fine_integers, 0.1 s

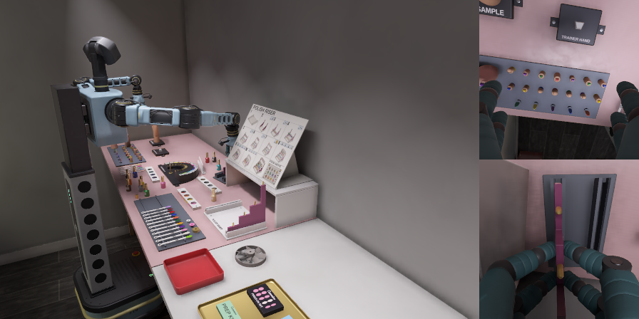R 599 -287 871, 9 1 -100, -5 100 0, 0, tips 18 -7 129, 19 8 131, -19 9 130, -19 -7 130. L 356 421 1016, 0 0 -100, 0 -100 0, 112, tips 19 66 131, 19 -66 131, -19 -66 131, -19 66 131. Base. Camera -331 -1659 1458, 54 77 -33, 82 -58 -1
59895,-28661,87150,-725,30523,84,0,1839,-745,12922,1857,847,13068,-1857,871,13026,-1857,-737,13035,35574,42130,101639,31405,-9,-32,11170,1859,6610,13104,1857,-6615,13100,-1857,-6615,13101,-1857,6612,13102,0,0,0

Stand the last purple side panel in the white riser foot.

59873,-28682,87930,-725,30571,-38,0,1842,2661,10123,1857,-4056,7521,-1857,-3830,7788,-1857,3962,7735,35591,42138,101628,31406,-7,-24,11170,1859,6610,13104,1857,-6615,13100,-1857,-6615,13101,-1857,6613,13102,2,2,0
